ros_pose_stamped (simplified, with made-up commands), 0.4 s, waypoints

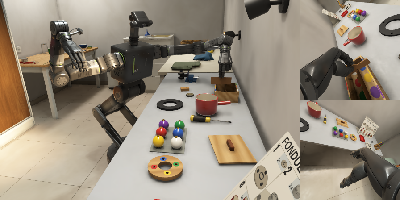R 225 -536 1081, 0 0 -100, 100 0 0, 96, tips 15 -12 123, 21 106 124, 4 106 125, -13 107 122, -28 104 102. L 636 184 936, 1 0 -100, -47 88 0, 0, tips 15 -40 124, 24 -53 125, 7 -53 125, -11 -43 56, -22 -42 51. Base. Camera 1262 -1108 1316, -65 67 -35, 73 68 -5
right_pose: {position: {x: 0.2245, y: -0.5363, z: 1.0811}, orientation: {x: 0.707, y: 0.707, z: 0.000, w: 0.002}}
right_gripper: {position: 0.0960}
right_thumb: {thumb_x: 0.0149, thumb_y: -0.0120, thumb_z: 0.1231}
right_index: {index_x: 0.0211, index_y: 0.1056, index_z: 0.1242}
right_middle: {middle_x: 0.0039, middle_y: 0.1063, middle_z: 0.1253}
right_ring: {ring_x: -0.0125, ring_y: 0.1067, ring_z: 0.1216}
right_little: {little_x: -0.0281, little_y: 0.1044, little_z: 0.1022}
left_pose: {position: {x: 0.6361, y: 0.1844, z: 0.9362}, orientation: {x: -0.242, y: 0.970, z: -0.002, w: 0.002}}
left_gripper: {position: 0.0000}
left_thumb: {thumb_x: 0.0149, thumb_y: -0.0400, thumb_z: 0.1240}
left_index: {index_x: 0.0239, index_y: -0.0534, index_z: 0.1255}
left_middle: {middle_x: 0.0069, middle_y: -0.0531, middle_z: 0.1254}
left_ring: {ring_x: -0.0105, ring_y: -0.0425, ring_z: 0.0559}
left_little: {little_x: -0.0221, little_y: -0.0421, little_z: 0.0511}
base: {forward: 0.0000, left: 0.0000, turn_left: 0.000}

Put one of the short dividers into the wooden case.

right_pose: {position: {x: 0.2250, y: -0.5359, z: 1.0811}, orientation: {x: 0.707, y: 0.707, z: 0.000, w: 0.003}}
left_pose: {position: {x: 0.6659, y: 0.2018, z: 0.9239}, orientation: {x: -0.237, y: 0.971, z: -0.035, w: 0.016}}
left_thumb: {thumb_x: 0.0169, thumb_y: -0.0546, thumb_z: 0.1194}
left_index: {index_x: 0.0224, index_y: -0.0473, index_z: 0.1232}
left_middle: {middle_x: 0.0060, middle_y: -0.0461, middle_z: 0.1221}
left_ring: {ring_x: -0.0107, ring_y: -0.0428, ring_z: 0.0556}
left_little: {little_x: -0.0217, little_y: -0.0421, little_z: 0.0511}
base: {forward: 0.0001, left: -0.0002, turn_left: 0.000}
